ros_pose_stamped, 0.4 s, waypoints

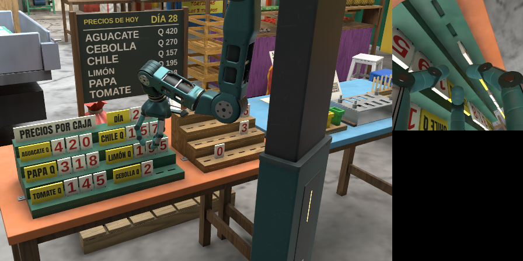R 365 47 138, 4 26 -97, -11 96 25, 28, tips 0 -22 153, 20 11 153, -19 11 153. Base. Camera -473 965 709, 53 -75 -39, -81 -59 2
pose: {position: {x: 0.3647, y: 0.0475, z: 0.1376}, orientation: {x: -0.050, y: 0.990, z: 0.129, w: 0.028}}
gripper: {position: 0.0279}
thumb: {thumb_x: 0.0000, thumb_y: -0.0221, thumb_z: 0.1526}
index: {index_x: 0.0196, index_y: 0.0113, index_z: 0.1528}
middle: {middle_x: -0.0191, middle_y: 0.0110, middle_z: 0.1529}
base: {forward: 0.0000, left: 0.0000, turn_left: 0.000}

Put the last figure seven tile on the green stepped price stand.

pose: {position: {x: 0.3884, y: -0.0818, z: 0.2137}, orientation: {x: -0.052, y: 0.990, z: 0.125, w: 0.039}}
gripper: {position: 0.0277}
thumb: {thumb_x: 0.0000, thumb_y: -0.0221, thumb_z: 0.1532}
index: {index_x: 0.0192, index_y: 0.0111, index_z: 0.1520}
middle: {middle_x: -0.0190, middle_y: 0.0108, middle_z: 0.1529}
